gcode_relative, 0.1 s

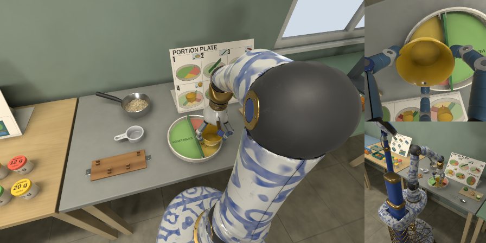R 378 -87 93, 1 0 -100, 70 71 0, 86, tips 0 -51 147, 45 25 147, -44 25 147. Base. Head -15 49. Camera 15 131 632, 63 -17 -76, -26 -97 0

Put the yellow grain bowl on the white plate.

G91 G1 X1.1 Y0.6 Z-5.8 A0.0 B0.0 C0.0 S71.4
